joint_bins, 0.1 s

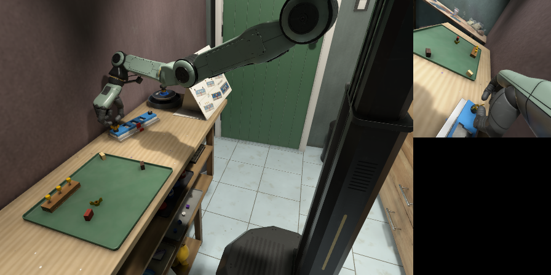R joints 10 57 37 37 -92 -85, 780 2 75, 0 0 -100, 22 98 0, 7, tips 23 38 129, 24 75 130, 8 52 89, -13 48 80. Torso joints 612. Base. Camera 65 713 585, 32 -78 -54, -93 -37 -2

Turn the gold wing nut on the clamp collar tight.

128 128 124 128 130 125 15 128 128 128 128 128 128 128 128 128 128 128 128 128 128 128 128
